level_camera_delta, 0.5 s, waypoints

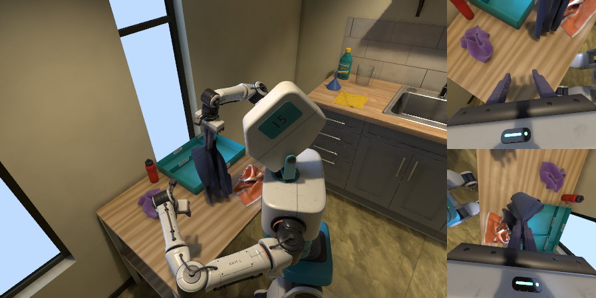R -121 746 982, -14 98 12, -74 -18 64, 6. L -252 943 754, 4 89 46, 100 -3 -3, 60. Base. Camera 1132, -4 62 79, 100 7 0

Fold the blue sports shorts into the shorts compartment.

R508499568502501502498 L500500500500500500500 B500500500
